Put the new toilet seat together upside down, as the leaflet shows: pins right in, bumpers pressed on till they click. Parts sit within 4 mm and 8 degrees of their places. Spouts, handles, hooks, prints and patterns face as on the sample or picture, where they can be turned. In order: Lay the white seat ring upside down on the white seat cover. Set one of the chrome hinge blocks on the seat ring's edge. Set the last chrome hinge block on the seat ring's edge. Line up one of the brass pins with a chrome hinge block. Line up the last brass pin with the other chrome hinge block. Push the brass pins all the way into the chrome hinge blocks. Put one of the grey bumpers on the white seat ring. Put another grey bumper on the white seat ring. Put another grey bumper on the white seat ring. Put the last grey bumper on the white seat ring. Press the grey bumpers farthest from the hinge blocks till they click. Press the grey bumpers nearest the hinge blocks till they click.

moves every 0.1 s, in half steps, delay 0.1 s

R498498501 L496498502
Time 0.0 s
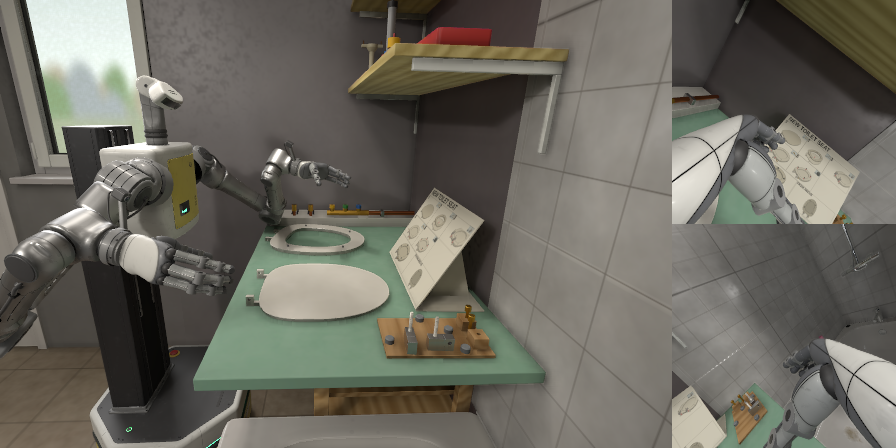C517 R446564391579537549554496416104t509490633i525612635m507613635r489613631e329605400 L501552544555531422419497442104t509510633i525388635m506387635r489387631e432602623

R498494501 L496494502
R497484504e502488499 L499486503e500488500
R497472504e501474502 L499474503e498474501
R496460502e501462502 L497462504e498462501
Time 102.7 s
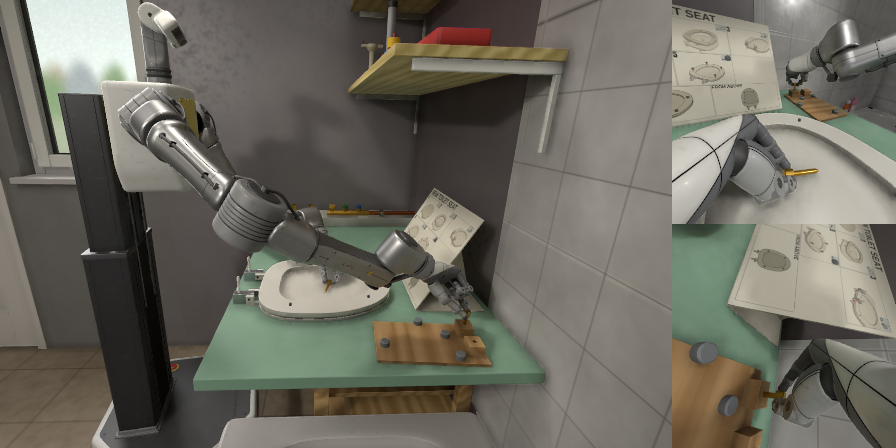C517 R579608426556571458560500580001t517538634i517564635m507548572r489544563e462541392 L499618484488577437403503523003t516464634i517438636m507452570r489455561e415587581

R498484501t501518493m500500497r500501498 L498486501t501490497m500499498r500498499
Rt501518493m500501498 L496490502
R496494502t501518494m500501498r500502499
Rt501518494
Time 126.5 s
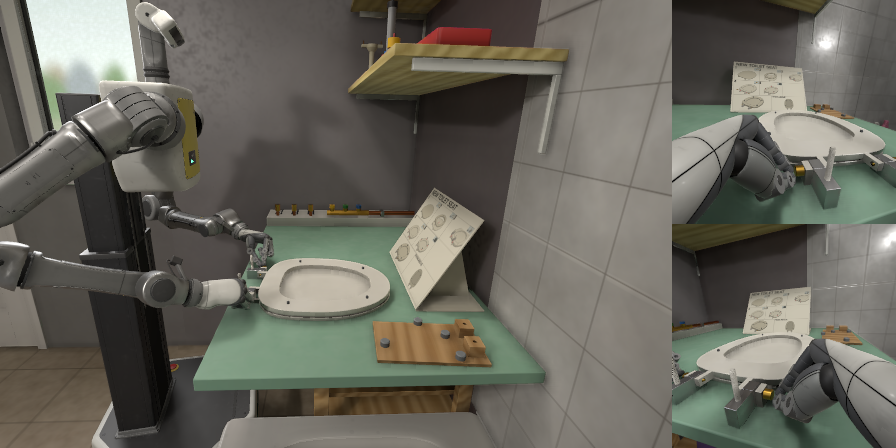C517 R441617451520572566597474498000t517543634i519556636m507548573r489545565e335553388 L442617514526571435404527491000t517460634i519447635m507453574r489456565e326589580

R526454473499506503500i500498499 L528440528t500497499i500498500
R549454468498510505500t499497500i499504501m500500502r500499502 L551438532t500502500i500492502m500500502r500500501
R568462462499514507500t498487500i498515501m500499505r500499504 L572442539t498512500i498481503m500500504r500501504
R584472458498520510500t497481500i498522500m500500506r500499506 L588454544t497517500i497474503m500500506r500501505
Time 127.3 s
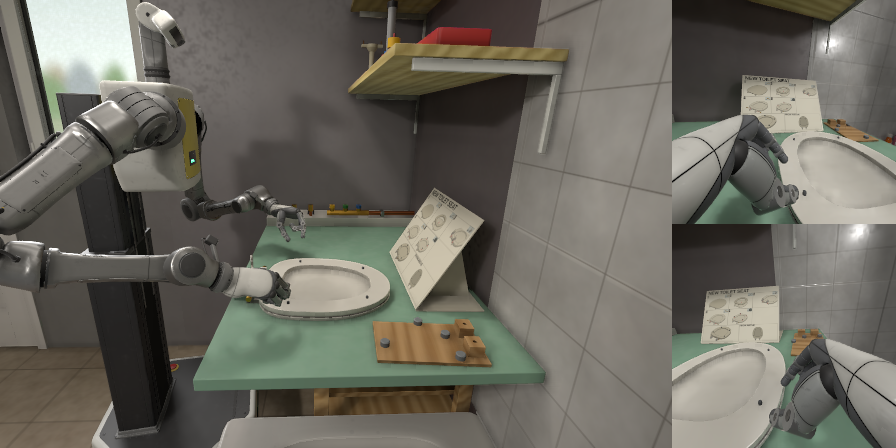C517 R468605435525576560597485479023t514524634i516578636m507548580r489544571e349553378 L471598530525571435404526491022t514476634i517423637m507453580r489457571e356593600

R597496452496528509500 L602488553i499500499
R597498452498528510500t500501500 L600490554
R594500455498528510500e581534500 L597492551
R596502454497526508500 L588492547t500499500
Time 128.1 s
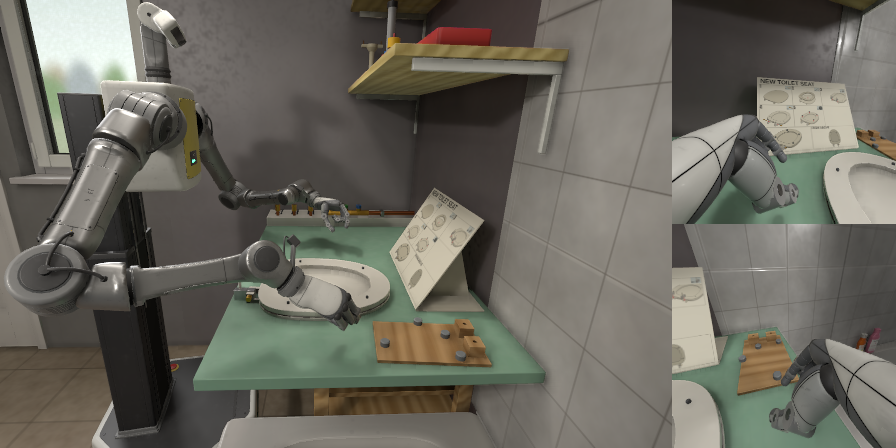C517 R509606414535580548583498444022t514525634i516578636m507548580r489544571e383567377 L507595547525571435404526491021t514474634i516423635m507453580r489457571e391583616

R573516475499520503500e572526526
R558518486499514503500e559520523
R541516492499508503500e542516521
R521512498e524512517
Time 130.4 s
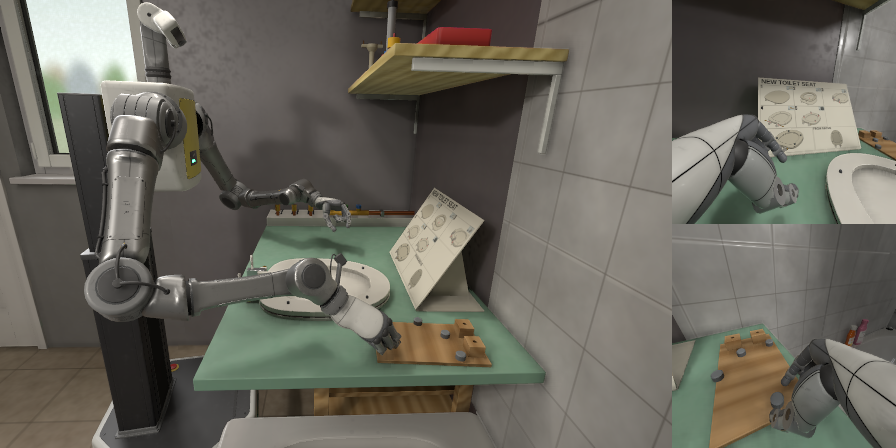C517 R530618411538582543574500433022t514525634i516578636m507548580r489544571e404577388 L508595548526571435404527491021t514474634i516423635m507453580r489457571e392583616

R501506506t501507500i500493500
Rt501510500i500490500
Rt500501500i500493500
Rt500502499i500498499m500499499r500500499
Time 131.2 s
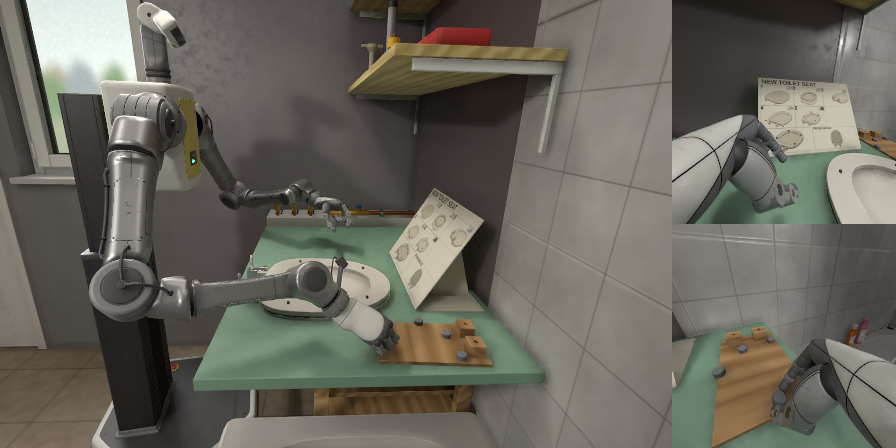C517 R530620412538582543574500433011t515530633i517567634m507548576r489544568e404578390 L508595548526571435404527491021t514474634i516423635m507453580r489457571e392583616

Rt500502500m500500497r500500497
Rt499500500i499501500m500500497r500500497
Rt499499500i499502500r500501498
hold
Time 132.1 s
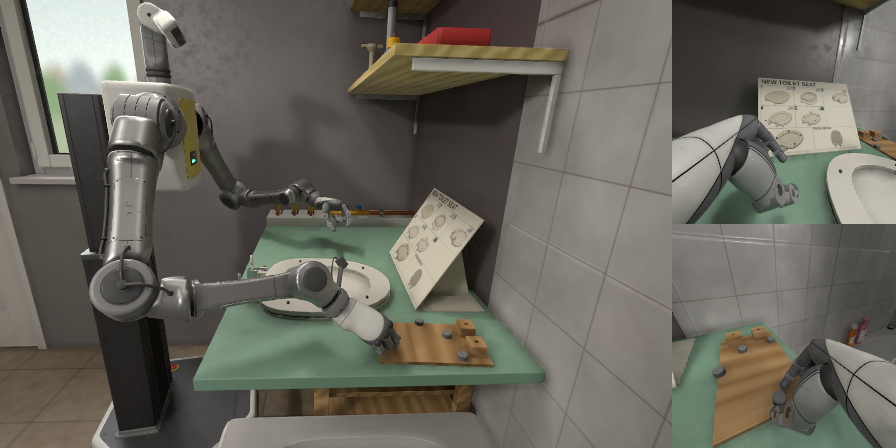C517 R530620412538582543574500433017t515527634i517573635m507548576r489543568e404578390 L508595548526571435404527491021t514474634i516423635m507453580r489457571e392583616

Ri500503501m500500502
hold
R498496501i499502500m500500502
Rm500499501
Rm500499501
Ri500499500
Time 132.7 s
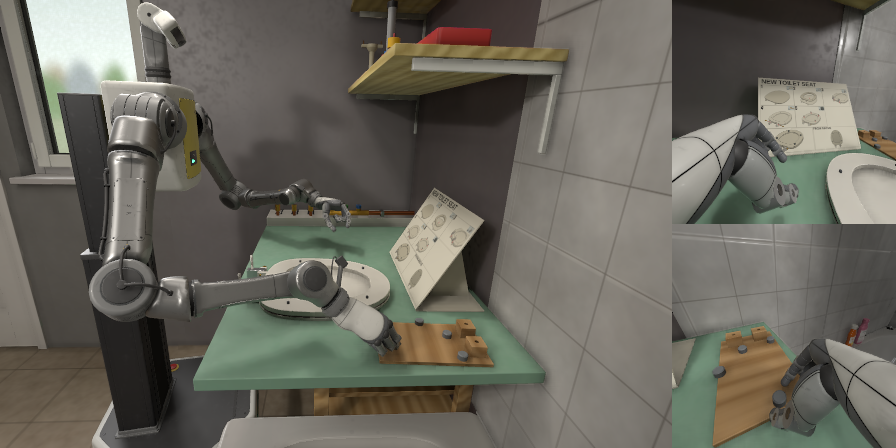C517 R530619412538582543574500433021t514525634i516577636m507547580r489544571e404578390 L508595548526571435404527491021t514474634i516423635m507453580r489457571e392583616

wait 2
Rt501503500i500496500
R499496503t501506500i500493500
Rt501509501i500490500
Rt501510501i500491500
Rt501504500i501493500
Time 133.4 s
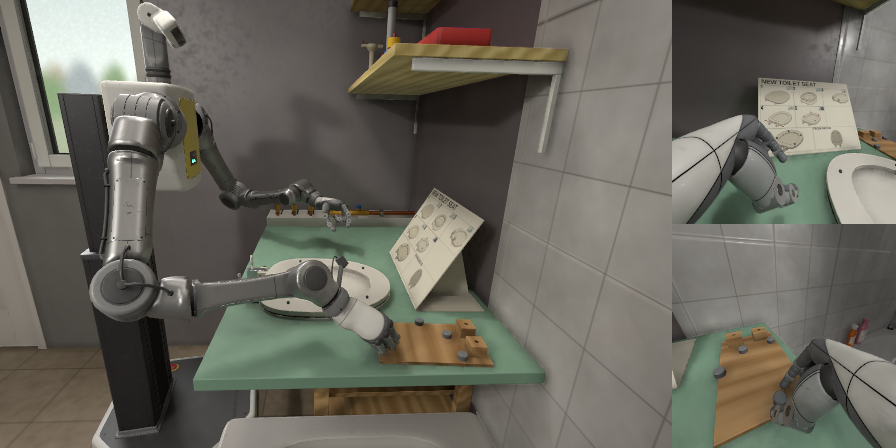C517 R530619412538582543574500433012t515531634i516571636m507547580r489544571e405578390 L508595548526571435404527491021t514474634i516423635m507453580r489457571e392583616

Ri500496499
Rt500506497i501492497m500500498r500500498
Rt501509497i501492497m500500496r500500497
R498500501t501511497i501492497r500500497
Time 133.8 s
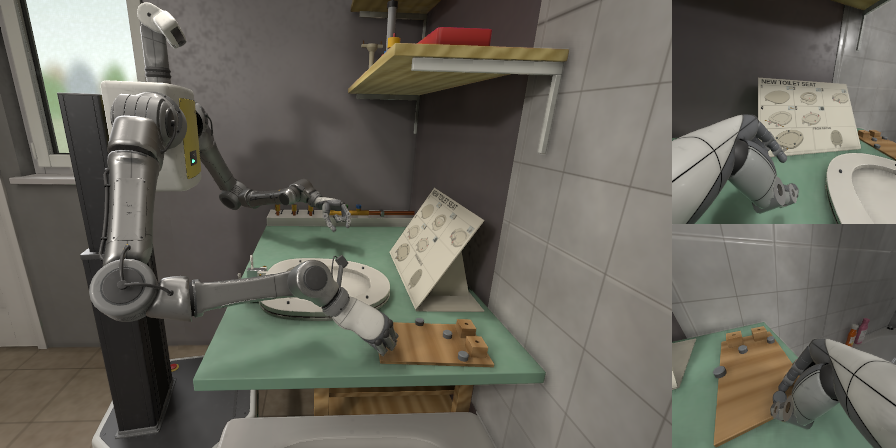C517 R530619412538582543574500433008t516532635i517566636m507547580r489544571e405578390 L508595548526571435404527491021t514474634i516423635m507453580r489457571e392583616

Rt501510498i501492498m500500497r500500497
R498500501t501509498m500500497r500500497
Rt501509498m500500497r500500497
hold
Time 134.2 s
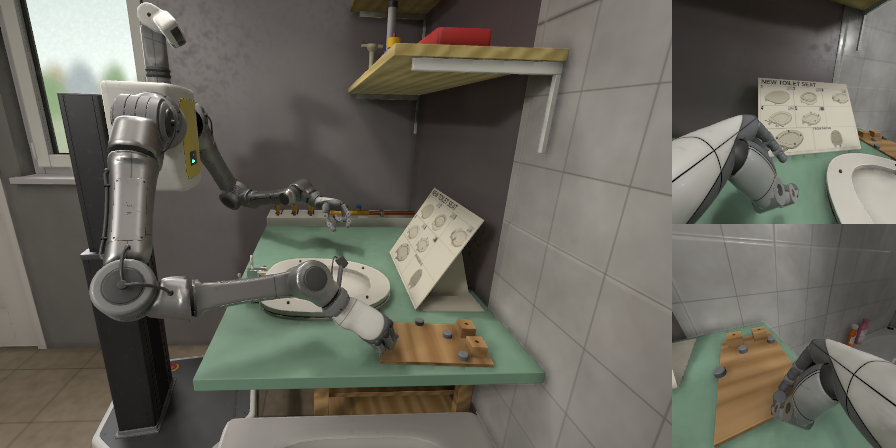C517 R530619412538582543574500433007t516533634i517566636m507547575r490544567e405578390 L508595548526571435404527491021t514474634i516423635m507453580r489457571e392583616

Rt501509498m500500497r500501497
hold
Rt501509498m500500497r500501497
hold
R498496501t501509498m500501498r499501498
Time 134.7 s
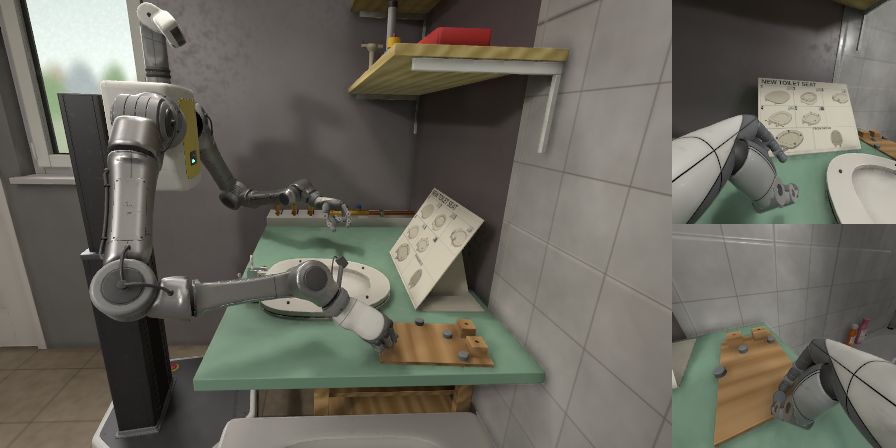C517 R530619412538582543574500433007t516534634i517565636m507548571r489545562e405578390 L508595548526571435404527491021t514474634i516423635m507453580r489457571e392583616

R498490501
R498480501
R498474501
R498474501
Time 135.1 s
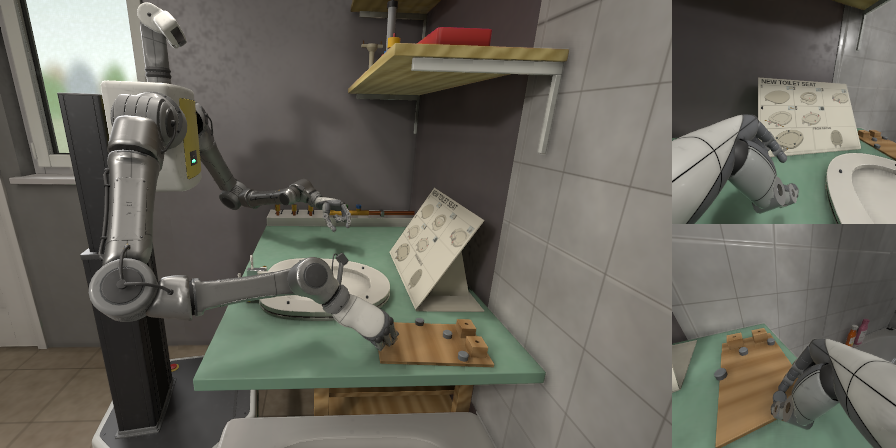C517 R530617413538582543574500433008t516533635i517566636m507549569r489546561e405578390 L508595548526571435404527491021t514474634i516423635m507453580r489457571e392583616

R498480501
R498486501
hold
hold
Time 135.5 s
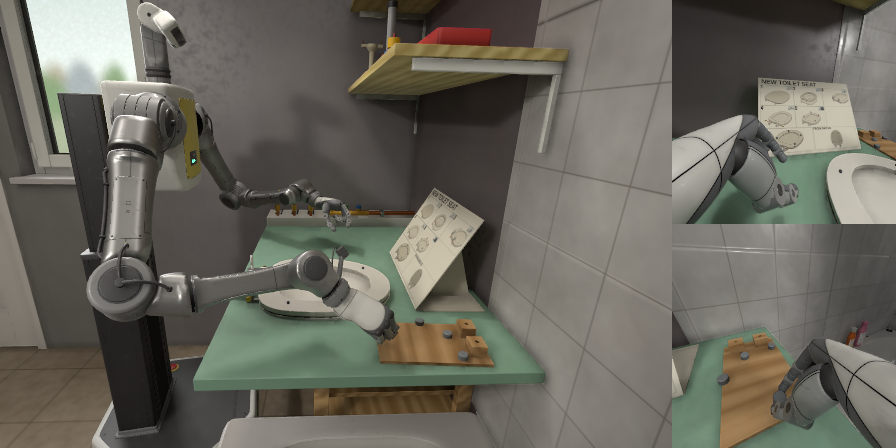C517 R530614412538582543574500433008t516533635i517566636m507549569r489546561e405577388 L508595548526571435404527491021t514474634i516423635m507453580r489457571e392583616

R498498501
hold
R498494501
R497490504
R492480511
R486472521500498500500
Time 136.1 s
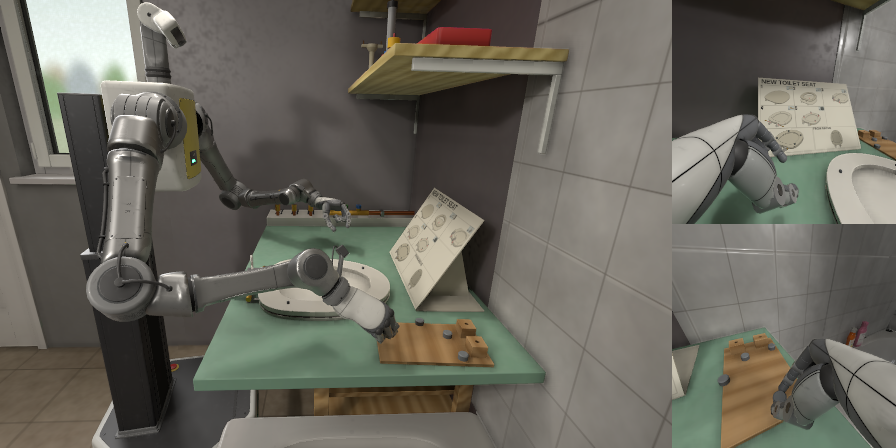C517 R530613413538582543574500433008t516533635i517566636m507549569r489546561e405576388 L508595548526571435404527491021t514474634i516423635m507453580r489457571e392583616

R475464542e494498497
R464466561500496500500
R454472580498494501500
R446478591500494500500
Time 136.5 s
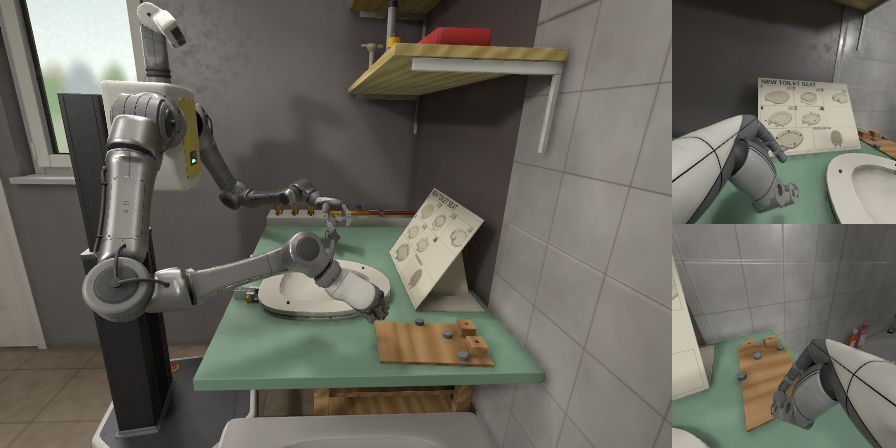C517 R525606423538582543575500434008t516533635i517566636m507549569r489546561e403577388 L508595548526571435404527491021t514474634i516423635m507453580r489457571e392583616

R444482597500492500500e484526531
R445488598500492500500e487524532
R444494599500492500500e488526538
R443496598500492500500e486530543
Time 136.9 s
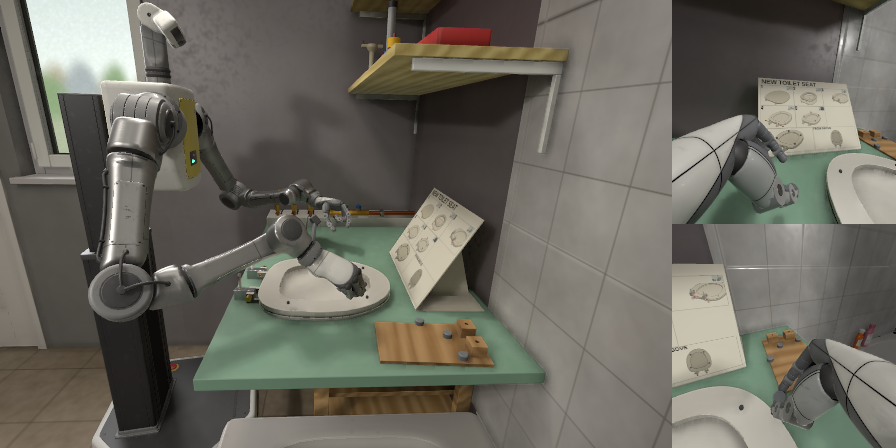C517 R513603443536582544578499438008t516533635i517566636m507549569r489546561e399582394 L508595548526571435404527491021t514474634i516423635m507453580r489457571e392583616

R444496597501492502500e488530547
R443498598501492502500e490528550
R444500597500492500500e487528552
R443502598500492500500e487528557
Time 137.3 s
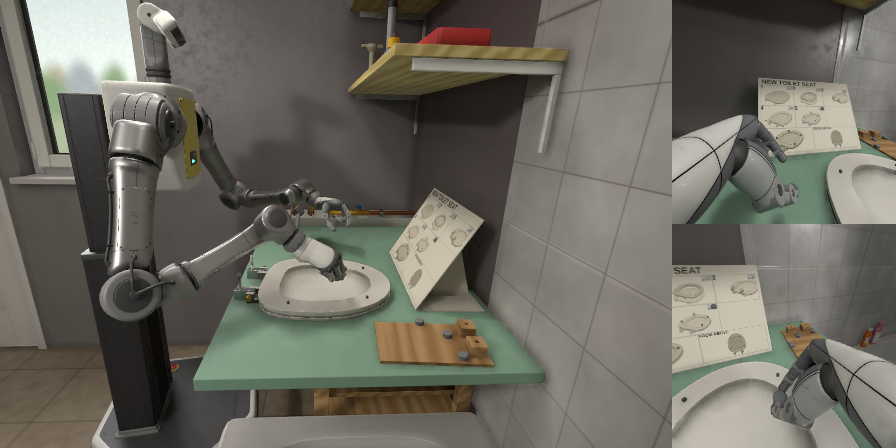C517 R502603464533582546581500442008t516533635i517566636m507549569r489546561e396588405 L508595548526571435404527491021t514474634i516423635m507453580r489457571e392583616

R444502599501492502500e488526558
R445504598503492501500e486522559
R446506596502492499500e483520558
R444510595500492500500e481518559
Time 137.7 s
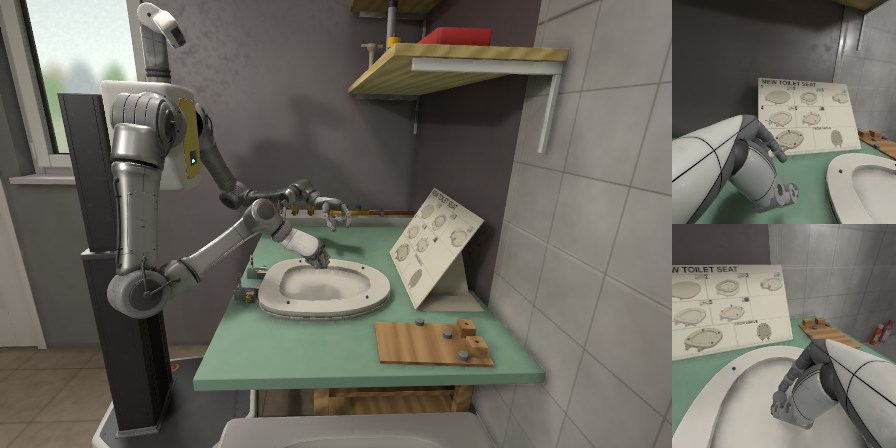C517 R490604485531582548584500446008t516533635i517566636m507549569r489546561e393594417 L508595548526571435404527491021t514474634i516423635m507453580r489457571e392583616

R444512592500492500500e481516559
R446514591503492501500e480514558
R452518581503494501500e481510550
R458520571500494500500e500504530
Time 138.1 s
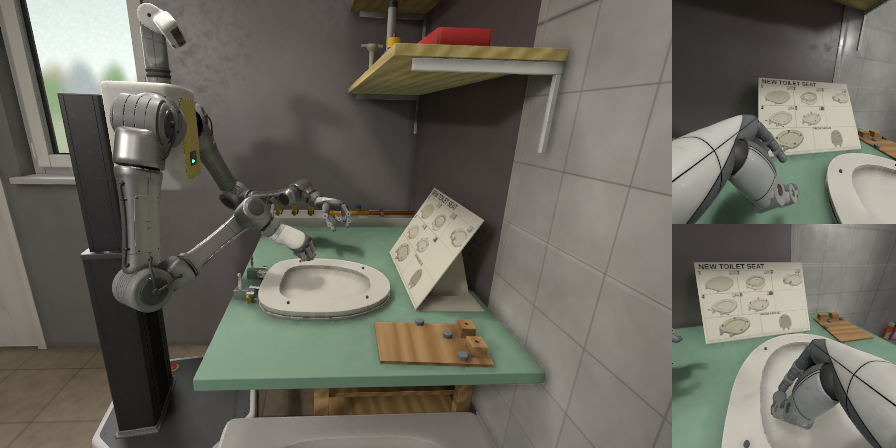C517 R479606504529582549587500450008t516533635i517566636m507549569r489546561e388597430 L508595548526571435404527491021t514474634i516423635m507453580r489457571e392583616

R469520552e516500505
R477520534e515500499
R487516518503498501500e505502502
R493510508
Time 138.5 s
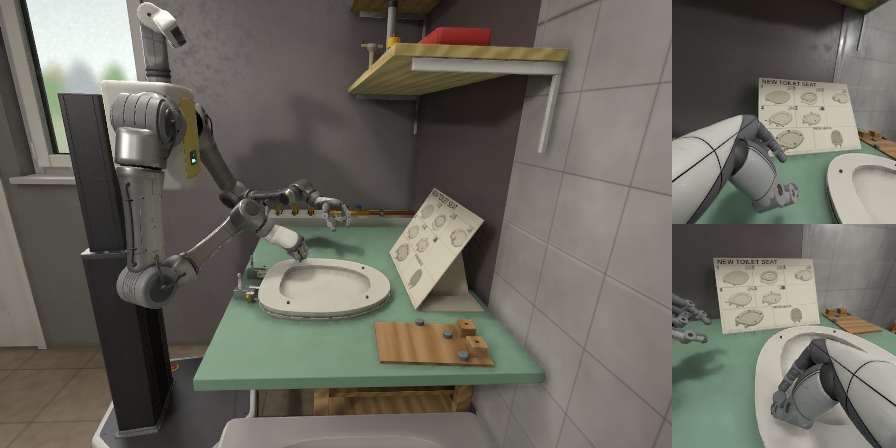C517 R473611515528582549588499452008t516533635i517566636m507549569r489546561e389598434 L508595548526571435404527491021t514474634i516423635m507453580r489457571e392583616

R496504502
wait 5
R499498498
hold
hold
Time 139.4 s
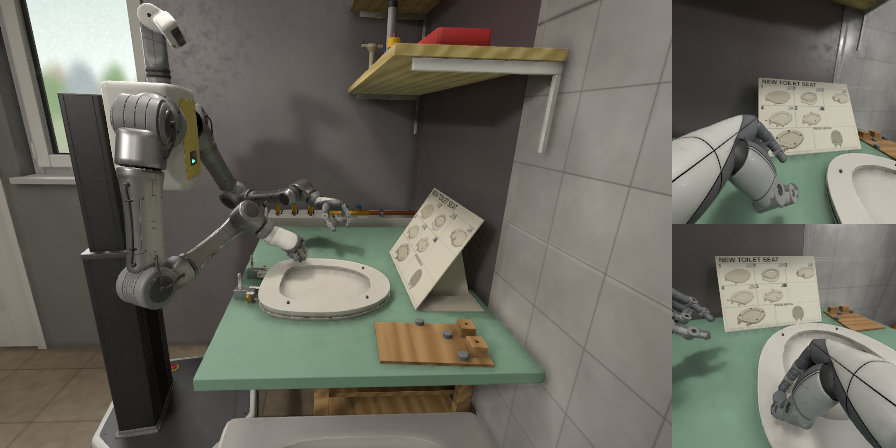C517 R473612515527582550588500452008t516533635i517566636m507549569r489546561e389598434 L508595548526571435404527491021t514474634i516423635m507453580r489457571e392583616

R499500498
hold
R498500496
R498502496
R499504498
R499506498
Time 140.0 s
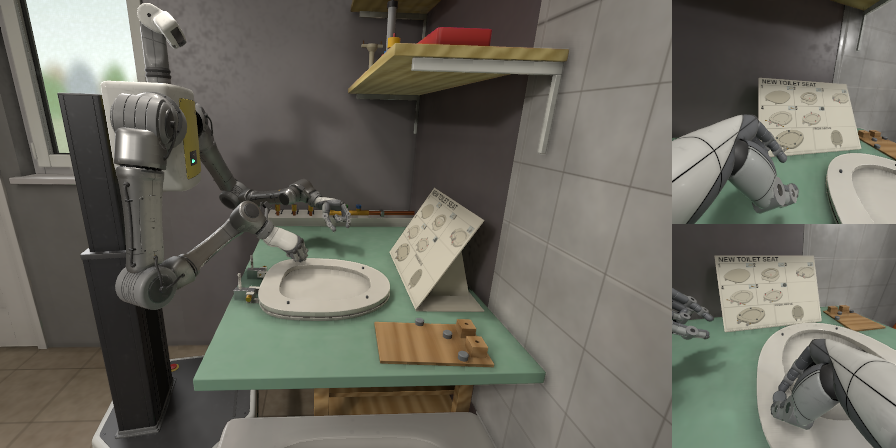C517 R473612515527582550588500452008t516533635i517566636m507549569r489546561e388598433 L508595548526571435404527491021t514474634i516423635m507453580r489457571e392583616

R499504498
R499504498t501507498i501494498
R499502498t500502499i500498499
R499502498t500499500i500501500
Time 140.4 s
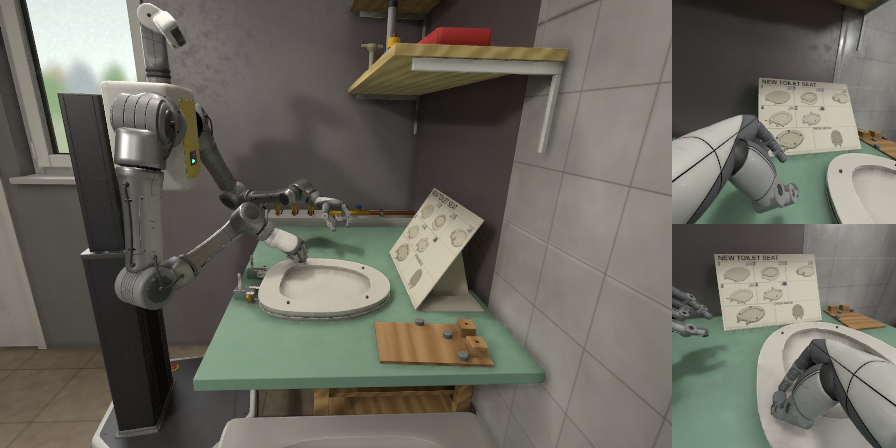C517 R473614515527582550588500452008t516533635i517565636m507549569r489546561e388598433 L508595548526571435404527491021t514474634i516423635m507453580r489457571e392583616

hold
Ri500501500
Rt500499500i500501500
Rt499497500i499504500
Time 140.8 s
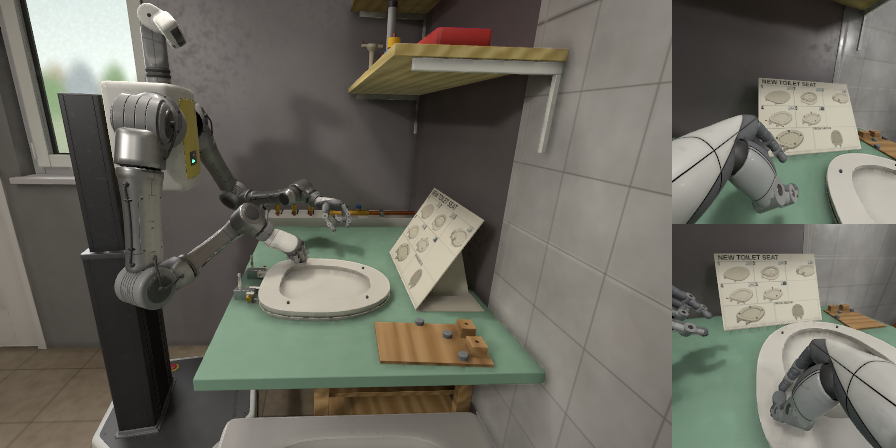C517 R473614515527582550588500452010t515531635i517567636m507549569r489546561e388598433 L508595548526571435404527491021t514474634i516423635m507453580r489457571e392583616

Rt499494500i499507500m500500502r500499503
Rt499492499i500507500r500499506
Rt499493499m500497505
Rt499495499i500502500m500499504r501499506
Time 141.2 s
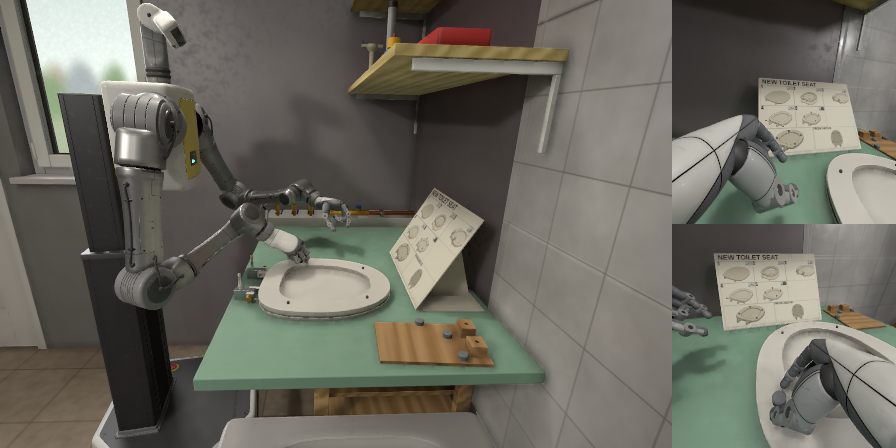C517 R473614515527582550588500452019t514526634i516574636m507548571r489545565e388598433 L508595548526571435404527491021t514474634i516423635m507453580r489457571e392583616

Rm500500507r501499505
R498494496t500500501m500501506
R498486492t500502501
R506474481500502500500t501504501
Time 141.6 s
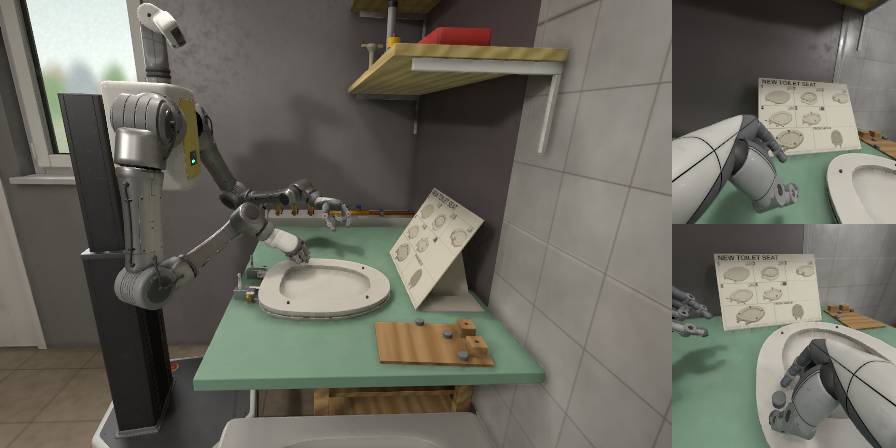C517 R473613515527582550588500452023t514523634i516575636m507547579r490544571e388598433 L508595548526571435404527491021t514474634i516423635m507453580r489457571e392583616

R516464467501504502500t500502500i500499500
R536462447500506500500t500502500i500498500e527496479
R552468430498510501500t500506499i500494499e536494470
R564474419498512501500t500502500i500499500e539492466
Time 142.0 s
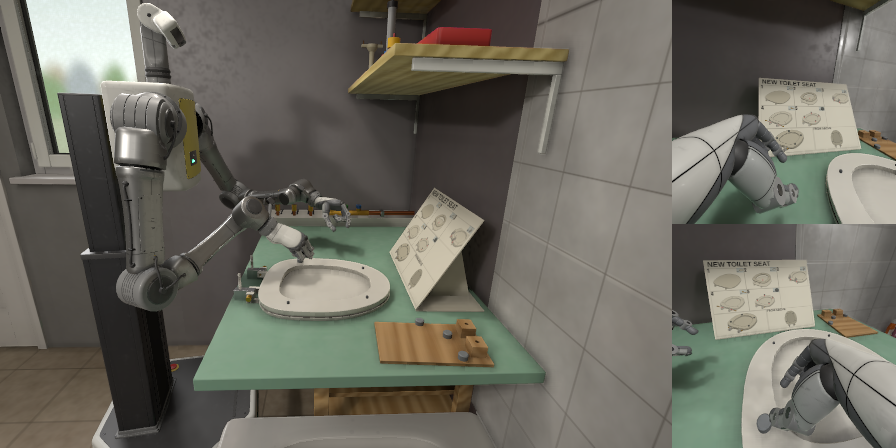C517 R479607507529582549586500450019t514526634i516574636m507547580r490544571e390598431 L508595548526571435404527491021t514474634i516423635m507453580r489457571e392583616

R569482412498514501500e536490465
R572488413498516501500e534490466
R572492413497516499500e535488468
R572494413497516499500e535488468
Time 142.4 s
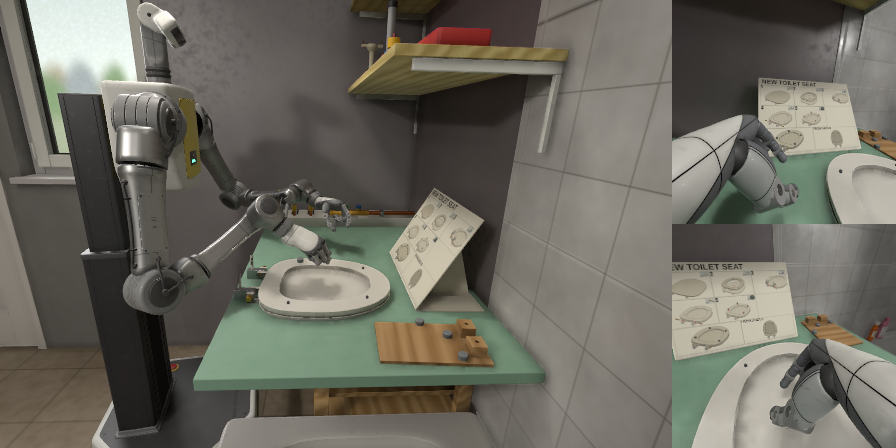C517 R494604488532583546581501441016t515528634i517573636m507547580r490544571e398596423 L508595548526571435404527491021t514474634i516423635m507453580r489457571e392583616

R573496415499516498500e537488472
R574498414500518500500e536486474
R574500414500518500500e537484476
R575502415499516498500e538484478
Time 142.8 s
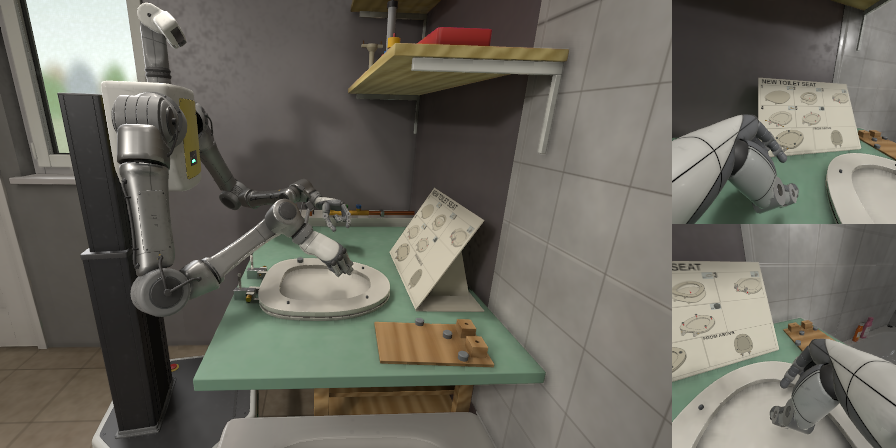C517 R510603470537583542573501432017t515528634i517573636m507547580r490544571e405593416 L508595548526571435404527491021t514474634i516423635m507453580r489457571e392583616

R575504415499516498500e539486480
R575504418499516498500e541484483
R575508418499516498500e543484487
R576510420499516498500e543484491
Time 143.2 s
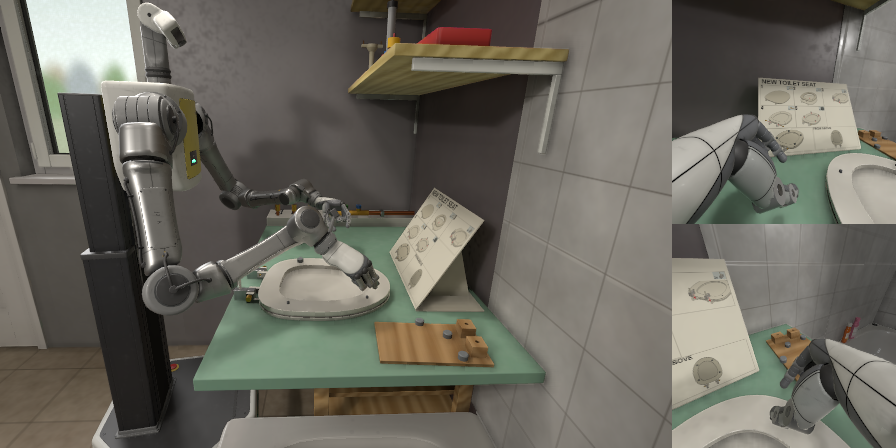C517 R526604452542583537566501424017t515528634i517573636m507547580r490544571e413589411 L508595548526571435404527491021t514474634i516423635m507453580r489457571e392583616

R575512423499516498500e545484495
R572516431499514498500e545484499
R564518442499512498500e542486503
R552520457499510498500e535490507
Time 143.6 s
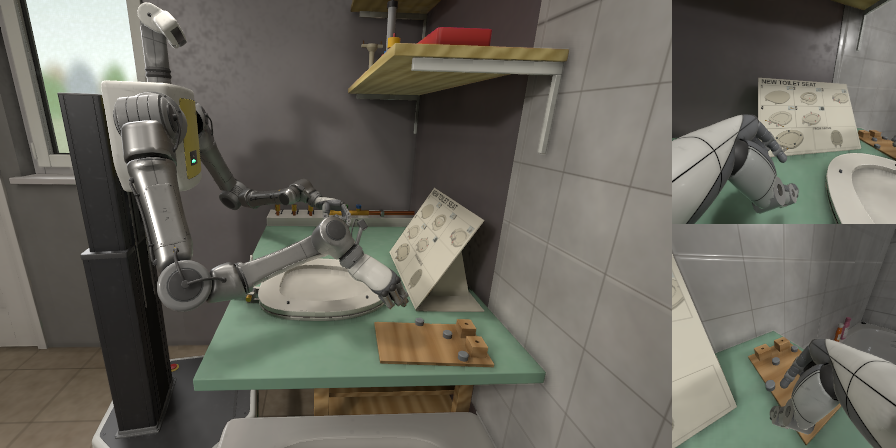C517 R542608436546583533558501418017t515528634i517573636m507547580r490544571e422586409 L508595548526571435404527491021t514474634i516423635m507453580r489457571e392583616

R538518473
R522514486499504498500
R511508494
hold
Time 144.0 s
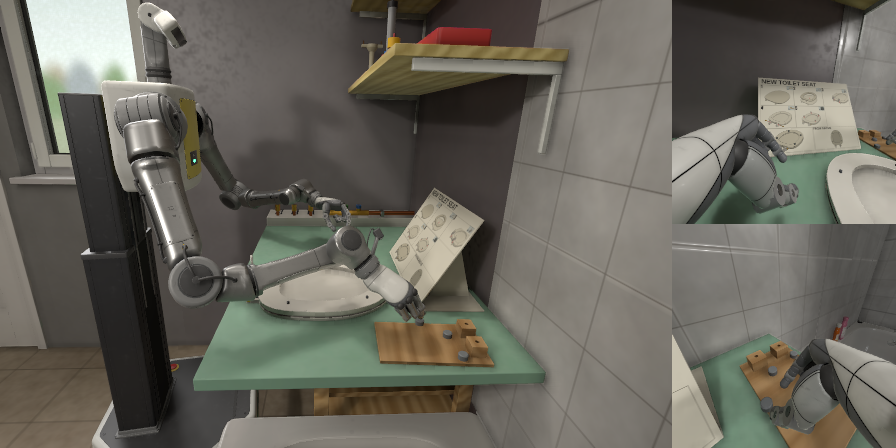C517 R550611430548582531554501416017t515528634i517573636m507547580r490544571e427584410 L508595548526571435404527491021t514474634i516423635m507453580r489457571e392583616

hold
R498498501
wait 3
R499498503
R497498504
hold
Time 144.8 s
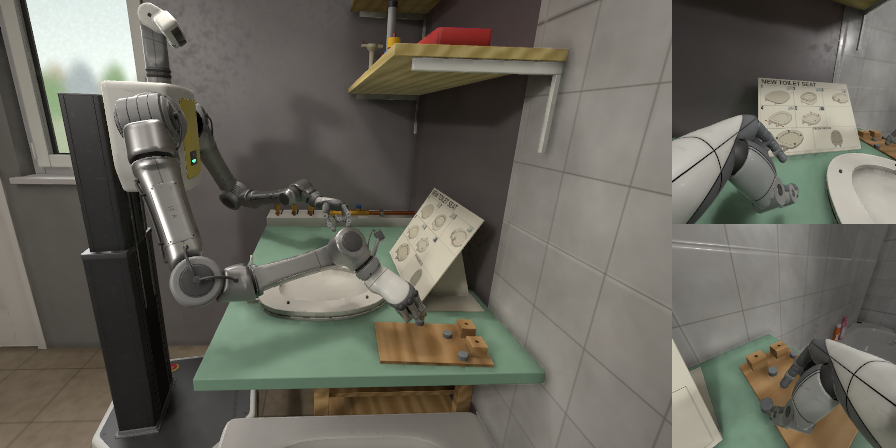C517 R550612430548582531554500416017t515528634i517573636m507547580r490544571e428584411 L508595548526571435404527491021t514474634i516423635m507453580r489457571e392583616

hold
hold
R502504504
R508510507
R515518512
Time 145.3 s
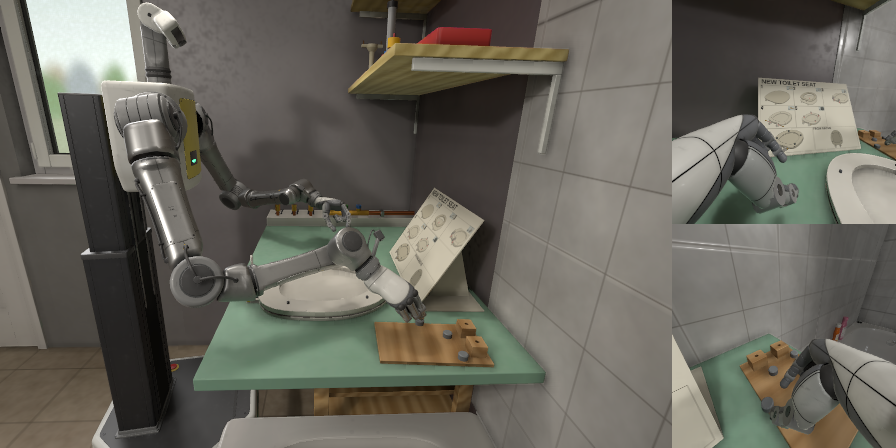C517 R550612431548582531554500416017t515528634i517573636m507547580r490544571e428584411 L508595548526571435404527491021t514474634i516423635m507453580r489457571e392583616

R517524516
R514524513
R511518508t501502500i500498500
R507512505t501505500i500494500 L497498499
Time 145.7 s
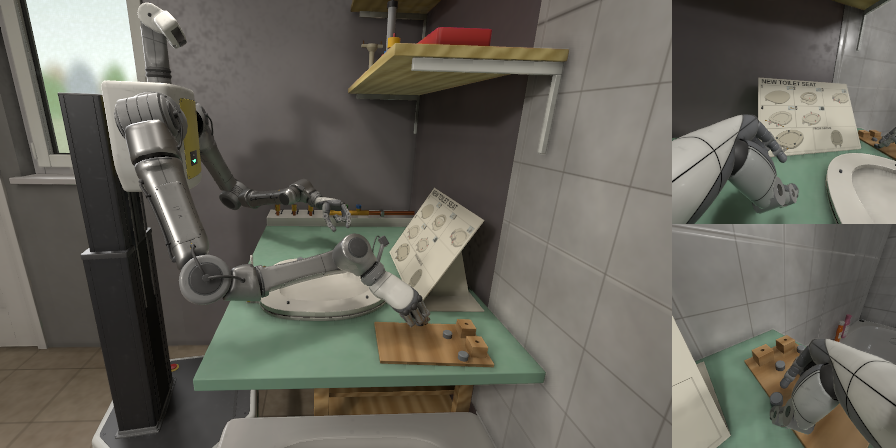C517 R554617433548582531554500416017t515528634i517573636m507547580r490544571e431585415 L508595548526571435404527491021t514474634i516423635m507453580r489457571e392583616

R502506504t501508500i500491500
R498502501t501505500i500494500
R498498501t500502500i500496500
Rt500504498i501495498
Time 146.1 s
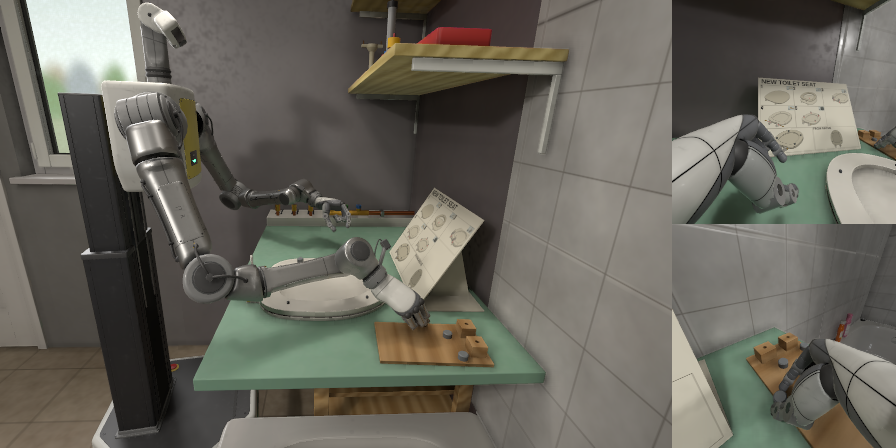C517 R555619434548582531554500416009t516533635i516568636m507547580r490544571e432585416 L508595548526571435404527491021t514474634i516423635m507453580r489457571e392583616

Rt501508498i502491497m500500496r500500497
R498500501t500508497
Rt501509498i501492498r500500497
R497500499t501509498m500500497r500500497
